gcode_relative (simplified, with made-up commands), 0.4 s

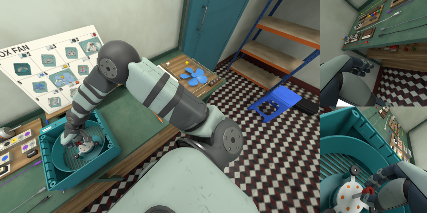R 464 146 104, 0 1 -100, 26 97 1, 10, tips 12 28 105, 20 50 105, 6 51 105, -8 37 47. L 141 590 169, 0 0 -100, -63 -78 0, 81, tips 13 10 103, 18 -89 104, 3 -89 105, -11 -90 102. Base. Head -43 57. Camera 105 -44 638, 40 -37 -84, -68 -74 0

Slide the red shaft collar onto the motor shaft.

T1 G91 G1 X-0.2 Y0.3 Z-34.2 A0.0 B0.0 C0.0 S0.0
T2 G91 G1 X0.4 Y-0.1 Z0.0
